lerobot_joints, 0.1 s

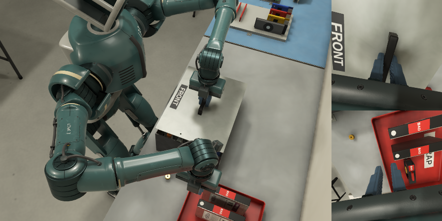R joints 123 55 -121 99 -72 85 129, 464 -303 189, 0 0 -100, 100 -1 0, 18. L joints 106 19 -96 106 -76 85 -6, 384 16 175, 0 0 -100, 100 -1 0, 14. Torso joints 368. Base. Camera 514 -627 1017, -23 54 -81, 92 39 -1
{"right_j1.pos": 123.3, "right_j2.pos": 54.7, "right_j3.pos": -121.2, "right_j4.pos": 98.8, "right_j5.pos": -72.0, "right_j6.pos": 84.7, "right_j7.pos": 128.7, "right_grip.pos": 17, "left_j1.pos": 106.2, "left_j2.pos": 19.2, "left_j3.pos": -96.4, "left_j4.pos": 105.7, "left_j5.pos": -75.8, "left_j6.pos": 85.2, "left_j7.pos": -5.5, "left_grip.pos": 12, "t1.pos": 367.6, "forward.pos": 0.0, "left.pos": 0.0, "turn_left.pos": 0.0}

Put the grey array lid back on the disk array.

{"right_j1.pos": 123.4, "right_j2.pos": 54.7, "right_j3.pos": -121.2, "right_j4.pos": 98.8, "right_j5.pos": -71.9, "right_j6.pos": 84.7, "right_j7.pos": 128.7, "right_grip.pos": 17, "left_j1.pos": 106.3, "left_j2.pos": 18.3, "left_j3.pos": -96.5, "left_j4.pos": 105.2, "left_j5.pos": -75.6, "left_j6.pos": 84.8, "left_j7.pos": -5.2, "left_grip.pos": 0, "t1.pos": 367.4, "forward.pos": 0.1, "left.pos": 0.1, "turn_left.pos": 0.0}
